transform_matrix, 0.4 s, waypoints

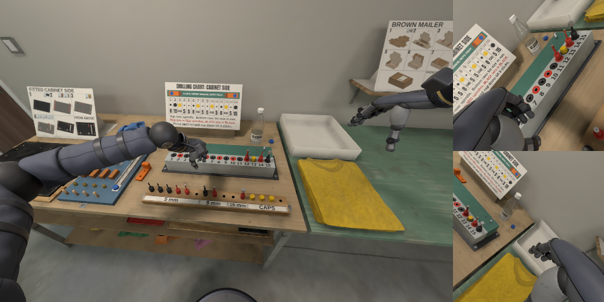R 480 -400 337, 0 0 -100, 98 17 0, 96, tips 15 -12 123, 21 106 124, 4 106 125, -13 107 122, -28 104 102. L 558 105 145, 1 0 -100, -89 46 -1, 28, tips 15 -25 125, 21 -68 126, 3 -68 125, -13 -69 121, -28 -71 109. Base. Camera 134 0 579, 75 0 -66, -1 -100 0
right matrix: -0.174 0.985 -0.002 0.480 0.985 0.174 0.002 -0.400 0.002 -0.002 -1.000 0.337; gripper: 0.096; thumb: 0.015 -0.012 0.123; index: 0.021 0.106 0.124; middle: 0.004 0.106 0.125; ring: -0.013 0.107 0.122; little: -0.028 0.104 0.102
left matrix: -0.461 -0.888 0.006 0.558 -0.888 0.461 -0.001 0.105 -0.002 -0.006 -1.000 0.145; gripper: 0.028; thumb: 0.015 -0.025 0.125; index: 0.021 -0.068 0.126; middle: 0.003 -0.068 0.125; ring: -0.013 -0.069 0.121; little: -0.028 -0.071 0.109
base: 0.000 0.000 0.000

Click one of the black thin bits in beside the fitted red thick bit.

right matrix: -0.174 0.985 -0.002 0.480 0.985 0.174 0.001 -0.400 0.001 -0.002 -1.000 0.337
left matrix: -0.461 -0.887 -0.001 0.511 -0.887 0.461 0.001 0.214 -0.001 0.001 -1.000 0.124; index: 0.022 -0.069 0.126
